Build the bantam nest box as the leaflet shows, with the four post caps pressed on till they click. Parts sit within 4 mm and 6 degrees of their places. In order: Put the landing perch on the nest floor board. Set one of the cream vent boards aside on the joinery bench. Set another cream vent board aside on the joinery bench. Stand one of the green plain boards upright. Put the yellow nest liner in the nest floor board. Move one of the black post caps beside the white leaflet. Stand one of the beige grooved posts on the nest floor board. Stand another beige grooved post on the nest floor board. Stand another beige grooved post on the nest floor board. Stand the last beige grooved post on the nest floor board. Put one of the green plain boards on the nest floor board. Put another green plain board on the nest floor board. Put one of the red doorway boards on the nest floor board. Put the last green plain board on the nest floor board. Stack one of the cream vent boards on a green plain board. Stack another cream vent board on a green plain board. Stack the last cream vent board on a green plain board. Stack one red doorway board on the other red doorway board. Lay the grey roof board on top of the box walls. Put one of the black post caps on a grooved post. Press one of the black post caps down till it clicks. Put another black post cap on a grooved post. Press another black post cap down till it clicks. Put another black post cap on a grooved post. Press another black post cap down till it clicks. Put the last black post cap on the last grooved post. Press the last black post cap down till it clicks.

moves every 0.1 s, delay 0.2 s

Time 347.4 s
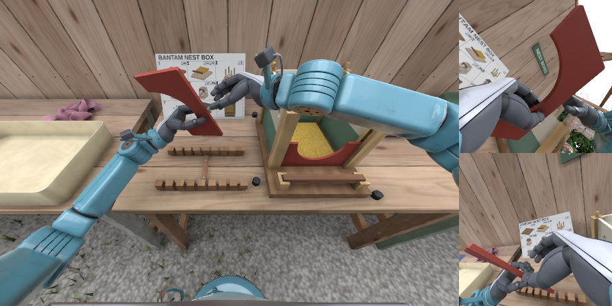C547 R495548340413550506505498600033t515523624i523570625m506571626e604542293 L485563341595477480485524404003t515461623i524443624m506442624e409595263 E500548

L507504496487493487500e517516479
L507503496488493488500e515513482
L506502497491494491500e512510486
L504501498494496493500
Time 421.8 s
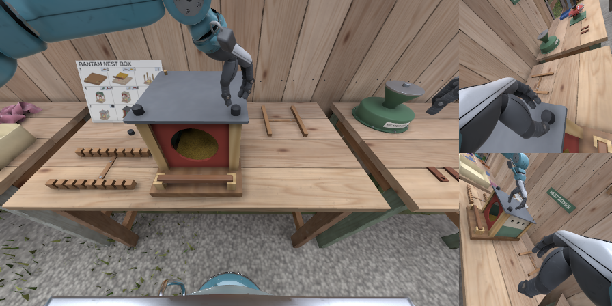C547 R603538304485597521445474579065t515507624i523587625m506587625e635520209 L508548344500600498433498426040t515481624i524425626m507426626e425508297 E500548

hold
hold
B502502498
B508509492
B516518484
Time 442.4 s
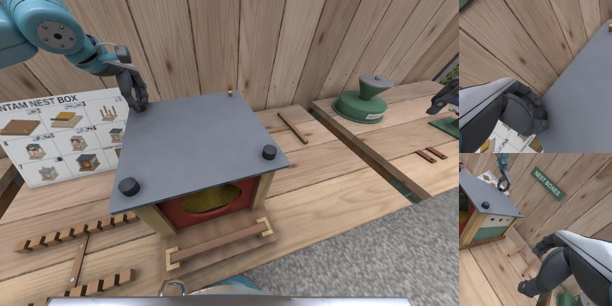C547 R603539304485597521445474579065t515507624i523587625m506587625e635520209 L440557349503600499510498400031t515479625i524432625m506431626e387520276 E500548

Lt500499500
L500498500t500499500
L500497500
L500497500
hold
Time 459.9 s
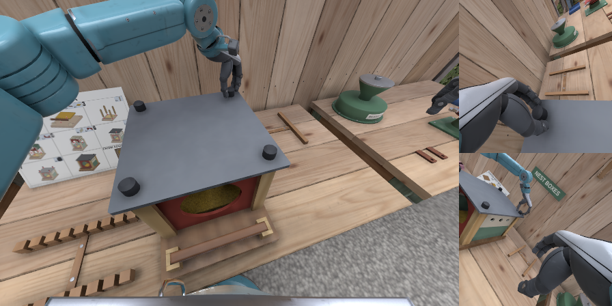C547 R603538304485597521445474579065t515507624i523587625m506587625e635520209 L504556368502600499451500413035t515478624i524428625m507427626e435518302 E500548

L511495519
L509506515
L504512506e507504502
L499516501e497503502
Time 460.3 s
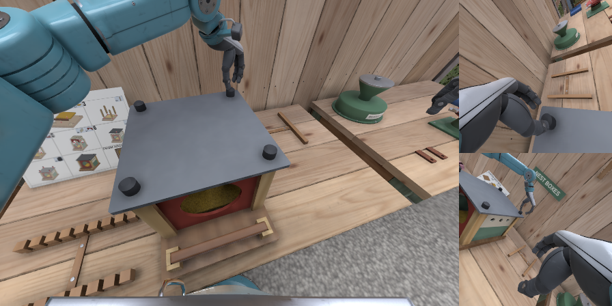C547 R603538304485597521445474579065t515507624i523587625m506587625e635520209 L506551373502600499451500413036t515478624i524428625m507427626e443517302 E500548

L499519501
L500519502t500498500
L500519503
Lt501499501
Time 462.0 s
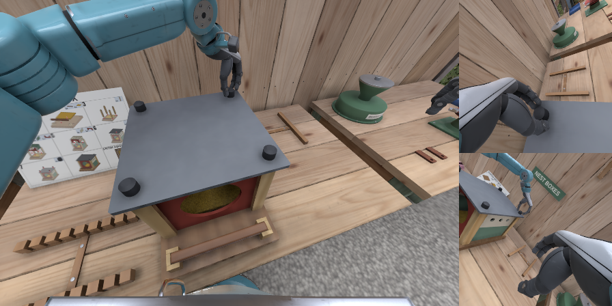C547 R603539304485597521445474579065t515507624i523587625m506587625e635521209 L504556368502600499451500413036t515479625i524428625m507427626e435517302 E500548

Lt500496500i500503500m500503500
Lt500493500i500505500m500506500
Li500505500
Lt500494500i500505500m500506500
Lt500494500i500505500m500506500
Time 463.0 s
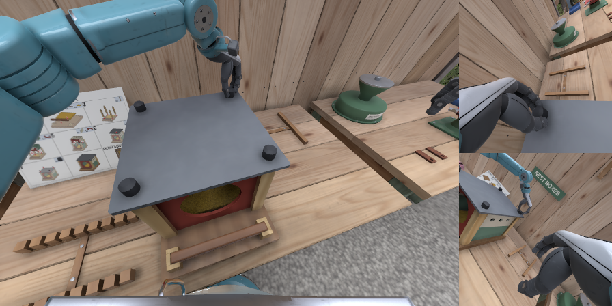C547 R603539304485597521445474579065t515507624i523587625m506587625e635521209 L504557369502600499451500413022t515472625i524435625m507434625e435518302 E500548

Lm500507497
L500498500
L500497500i499506499m500507498
L500496500
L500495500
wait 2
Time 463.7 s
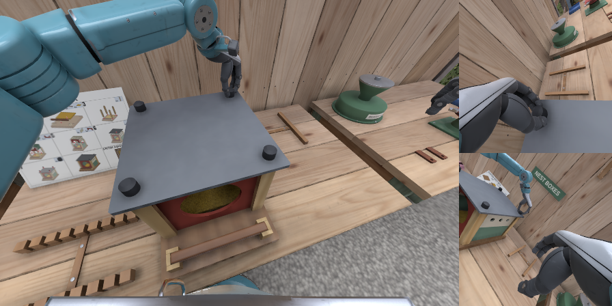C547 R603539304485597521445474579065t515507624i523587625m506587625e635520209 L504557368502600499451500413020t516470624i524435625m506435626e435518302 E500548

L500500500t501482494i499508497m500509496
L500502500t501481494i499509497m500510496
Lt500494498i500503499m500503499
Lt500501500i500499500m500499500
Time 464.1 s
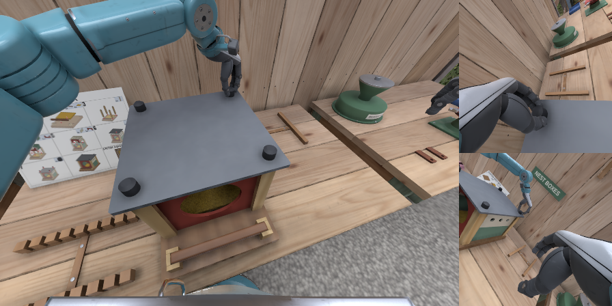C547 R603539304485597521445474579065t515507624i523587625m506587625e635521209 L504557369502600499451500413020t516470624i524436625m506435625e435518302 E500548

Lt500502500i500498500m500498500
Lt500502500i500497500m500498500
Lt500502500i500497500m500497500
Lt500505500i499495500m500495500
Lt500505500i499495500m500495500
Lm500497500
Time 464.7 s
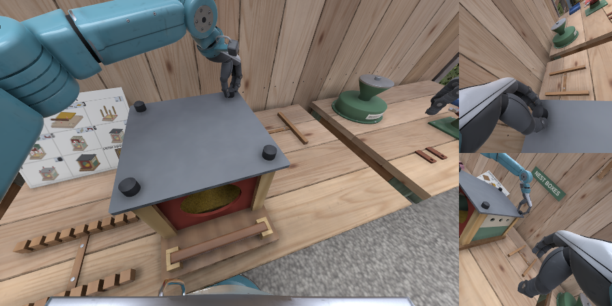C547 R603539304485597521445474579065t515507624i523587625m506587625e635521209 L504557369502600499451500413026t515473624i524433625m507432626e435518302 E500548

hold
hold
L500499500
L500497500
hold
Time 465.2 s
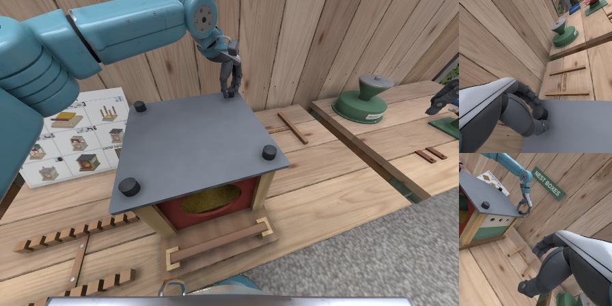C547 R603539304485597521445474579065t515507624i523587625m506587625e635521209 L504557369502600499451500413035t515478624i523428625m507428626e435518302 E500548

hold
hold
L500489498i500501500m500501500
L499478495t500503500i500498500m500498500
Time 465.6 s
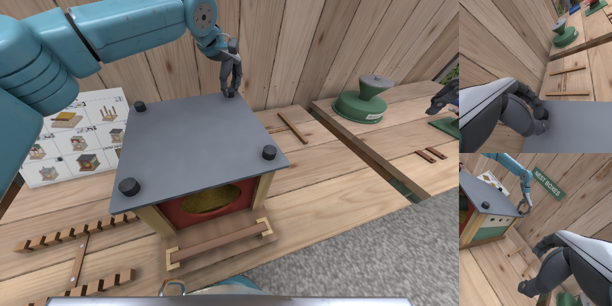C547 R603539304485597521445474579065t515507624i523587625m506587625e635521209 L504556369502600499451500413035t515478624i523428625m507428626e435518302 E500548

L493471485t500508500i500492500m500492500e491481494
L487470473t500513500i500487500m500487500e477478489
L481473463t500517500i500484500m500484500
L479478457t500515500i500485500m500485500
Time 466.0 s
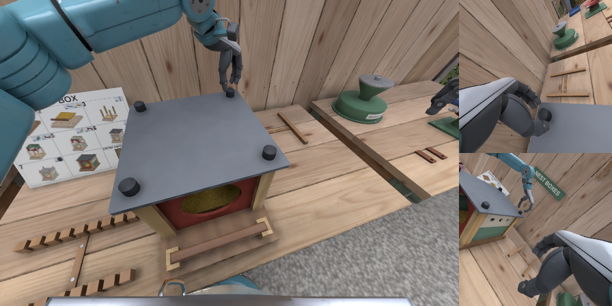C547 R603539304485597521445474579065t515507624i523587625m506587625e635520209 L503549366502600499451500413041t515481624i523425625m507425626e434514301 E500548

L478481456t500510500
L479483458499500501500
L483486466e476489484
L488490476
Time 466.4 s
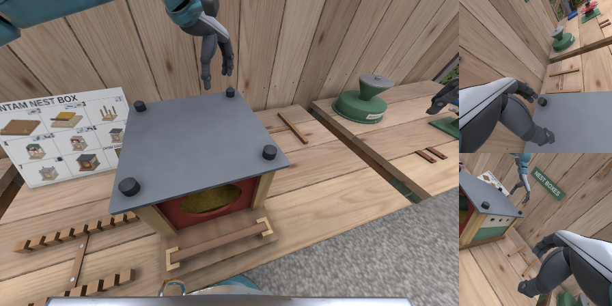C547 R603539304485597521445474579065t515507624i523587625m506587625e635521209 L495538349502600500451501413077t515499625i524407625m507407626e419507294 E500548

L494495487
L498499496
hold
hold
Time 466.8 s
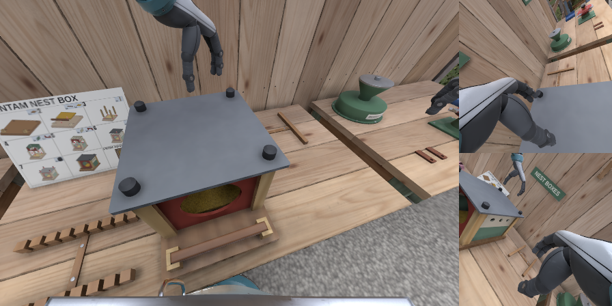C547 R603539304485597521445474579065t515507624i523587625m506587625e635521209 L489534338501600500451500413080t515501625i523406625m507405626e412504289 E500548

hold
hold
hold
hold
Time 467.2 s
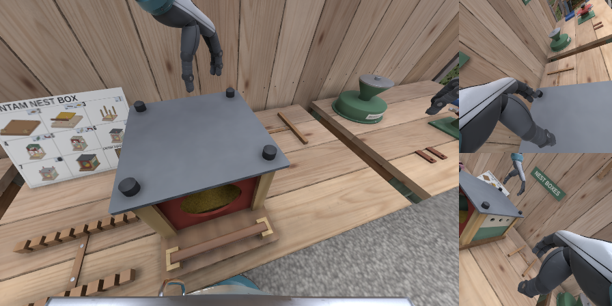C547 R603539304485597521445474579065t515507624i523587625m506587625e635521209 L489534338501600499451500413080t515501625i523406625m507405626e412504289 E500548

hold
hold
hold
hold
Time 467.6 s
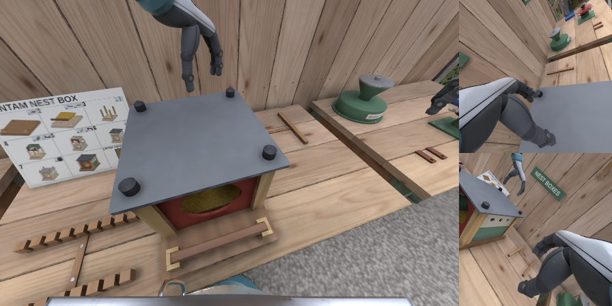C547 R603539304485597521445474579065t515507624i523587625m506587625e635521209 L489534338501600499451500413080t515501625i523406625m507405626e412504289 E500548

hold
hold
hold
hold
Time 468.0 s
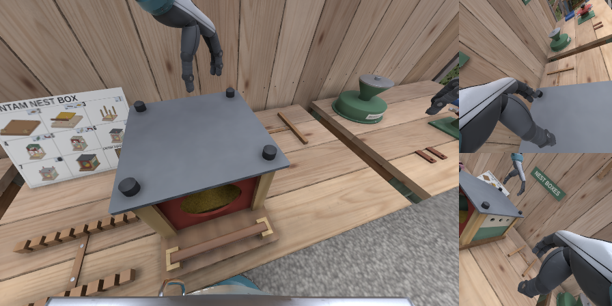C547 R603539304485597521445474579065t515507624i523587625m506587625e635521209 L489534338501600499451500413080t515501625i523406625m507405626e412504289 E500548

done
